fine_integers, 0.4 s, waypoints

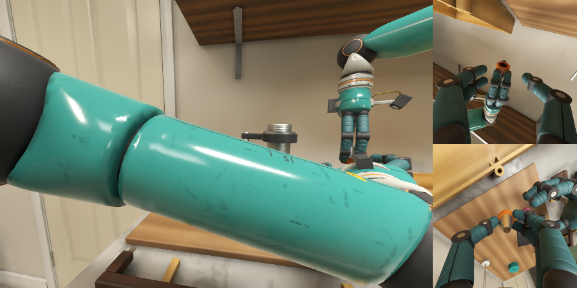R 478 -369 150, -13 11 -98, -70 69 17, 21, tips 0 -19 145, 12 21 146, -12 19 146. L 442 -331 139, 72 -69 0, 67 71 -21, 60, tips 0 39 145, 12 -38 147, -12 -38 147. Base. Head -10 8. Camera 199 -16 225, 98 -17 -14, -17 -99 0
47764,-36912,14997,11861,-28111,-2353,2112,0,-1854,14519,1152,2066,14637,-1152,1869,14599,44180,-33102,13907,4412,15615,-7580,5978,0,3890,14532,1151,-3804,14662,-1151,-3792,14652,0,0,0,-1733,1399

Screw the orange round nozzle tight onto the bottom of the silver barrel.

47767,-36911,14991,11858,-28112,-2351,614,0,-868,14187,1151,1242,14371,-1152,1137,14361,45546,-34893,14586,4483,15485,-7510,6021,0,3952,14535,1152,-3832,14666,-1151,-3820,14655,-11,-10,-1,-1722,1394
